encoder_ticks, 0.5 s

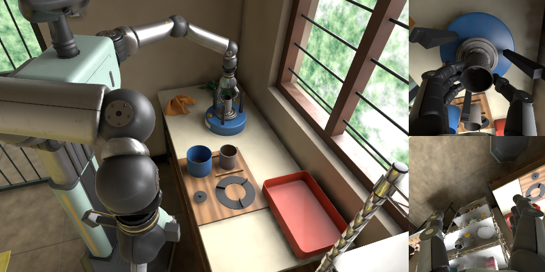R joints -7 139 4 93 -79 48 13, 434 -512 585, 0 0 -100, 0 100 0, 126, tips 0 -75 145, 23 74 147, 0 74 147, -23 74 147. L joints 90 60 -121 59 -62 16 -82, 525 594 182, 1 -1 -100, 100 8 0, 52, tips 0 35 145, 23 -27 146, 0 -34 147, -23 -26 146. Torso joints 869. Base. Camera 551 -708 1089, -9 73 -68, 99 12 1
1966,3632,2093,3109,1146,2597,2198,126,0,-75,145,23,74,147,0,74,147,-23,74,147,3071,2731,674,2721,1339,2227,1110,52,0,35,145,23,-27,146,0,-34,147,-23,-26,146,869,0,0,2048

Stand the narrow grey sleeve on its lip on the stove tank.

1967,3632,2093,3109,1146,2597,2198,126,0,-75,145,23,74,147,0,74,147,-23,74,147,3051,2722,676,2706,1355,2231,1111,37,0,20,141,23,-21,145,0,-20,144,-23,-21,145,869,0,0,2048
